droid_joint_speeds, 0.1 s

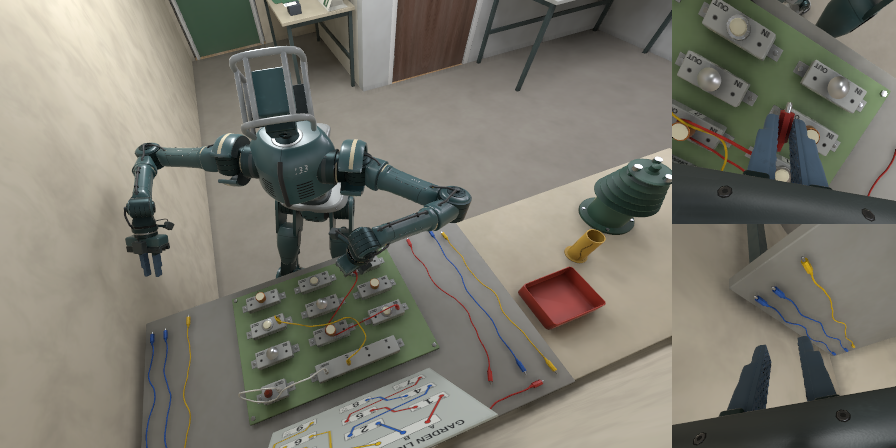R joints 108 92 -100 126 75 -62 31, 448 -377 200, 63 7 -77, -11 99 0, 27. L joints 95 68 -81 120 113 -97 102, 341 247 196, -17 -20 -97, -73 68 -1, 12. Torso joints 369. Base. Camera 761 345 1005, -57 -18 -80, -18 98 -9

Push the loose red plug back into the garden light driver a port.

[0.00, 0.00, 0.00, -0.01, 0.00, 0.01, -0.01, 0.75, 0.20, -0.49, 0.10, -0.35, -0.09, -0.18, 0.17, 1.00, 0.000, 0.000, 0.000, 0.00]
